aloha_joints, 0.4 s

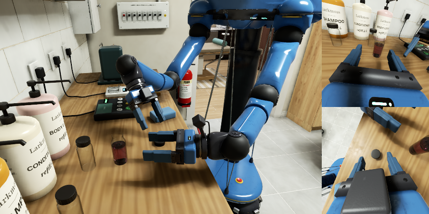R joints -1 52 71 40 -106 -58, 708 -66 74, 15 62 -77, 97 -24 0, 66. L joints 0 55 37 84 -61 95, 826 17 83, 49 -87 -7, -87 -49 0, 75. Torso joints 516. Camera 1172 309 423, -72 -53 -44, -59 81 -1
[-0.006, 0.965, 0.644, 1.473, -1.061, 1.651, 0.80, -0.019, 0.903, 1.241, 0.700, -1.854, -1.004, 0.70, 0.516]

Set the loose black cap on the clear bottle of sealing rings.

[-0.006, 0.966, 0.640, 1.474, -1.061, 1.647, 0.80, -0.036, 0.879, 1.222, 0.687, -1.811, -1.021, 0.63, 0.516]
